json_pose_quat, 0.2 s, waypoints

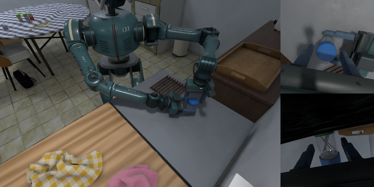R 466 346 41, 14 96 -23, -99 14 0, 66. L 467 346 84, 0 1 -100, -23 -97 -1, 66. Base. Camera 878 20 602, -69 10 -71, 16 99 -1
{"right": {"position": [0.466, 0.346, 0.041], "rotation": [0.468, -0.514, 0.594, 0.406], "gripper": 0.066}, "left": {"position": [0.467, 0.346, 0.084], "rotation": [0.004, -0.993, 0.117, 0.000], "gripper": 0.066}, "base": [0.000, 0.000, 0.000]}

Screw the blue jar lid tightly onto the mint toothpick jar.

{"right": {"position": [0.463, 0.326, 0.051], "rotation": [0.466, -0.515, 0.595, 0.405]}, "left": {"position": [0.467, 0.346, 0.104], "rotation": [0.004, -0.993, 0.115, 0.000]}, "base": [0.001, 0.000, 0.000]}
